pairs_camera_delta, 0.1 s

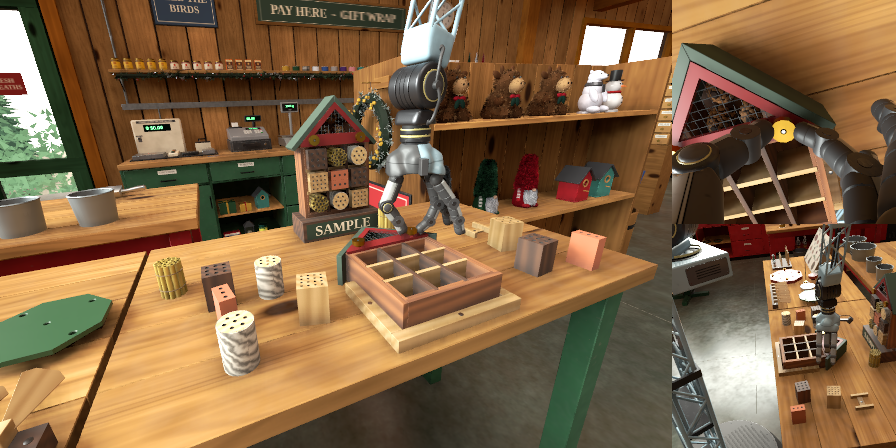R 167 1 680, 5 94 33, 100 -7 5, 19, tips 0 -22 175, 30 94 176, 0 19 178, -30 95 176. Base. Camera 325, -5 -94 -33

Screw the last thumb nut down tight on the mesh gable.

position x=+0 y=+1 z=+0 rotation rx=+0.4 ry=+14.0 rz=+5.4 grip=-15 thumb thumb_x=+0 thumb_y=+26 thumb_z=-12 index index_x=+0 index_y=+1 index_z=+0 middle middle_x=+0 middle_y=-41 middle_z=-23 ring ring_x=+0 ring_y=+0 ring_z=+0 | base forward=+0 left=+0 turn_left=+0.0
